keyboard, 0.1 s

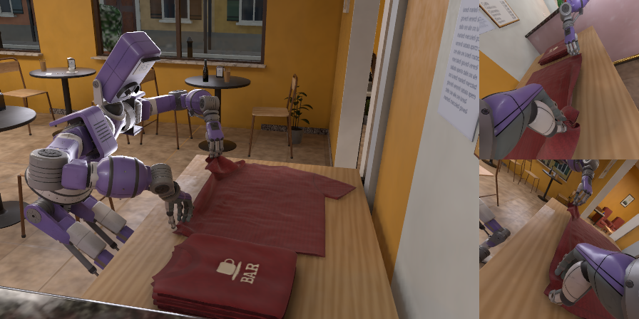R -187 659 1119, 0 100 -1, 37 0 93, 32, tips 15 23 125, 21 70 126, 4 70 125, -13 71 121. L -99 587 1550, 0 100 0, -33 0 95, 0, tips 15 -38 125, 22 -52 126, 4 -49 125, -12 -47 122. Base. Camera 698, 1 36 93, 100 -3 0

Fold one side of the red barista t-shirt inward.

R> r1 s1 e3 L> a4 f2 w1
